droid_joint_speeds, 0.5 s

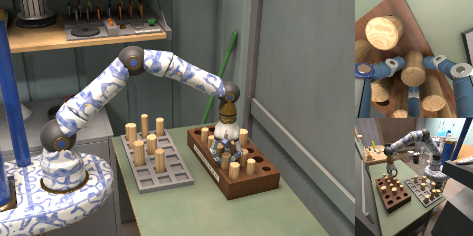R joints -2 44 -22 76 16 63 -140, 606 -112 105, 1 -2 -100, -47 88 -2, 31, tips 0 -24 146, 21 12 147, -20 11 146. Torso joints 591. Base. Camera -35 -1300 989, 32 82 -48, 93 -36 0

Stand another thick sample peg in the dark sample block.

[-0.08, -0.26, -0.04, 0.02, -0.06, 0.19, 0.08, 0.71, 0.000, -0.012, 0.001, 0.011, 0.006, 0.001, -0.010, 0.006, 0.001, 0.001, 0.000, 0.000, 0.000]
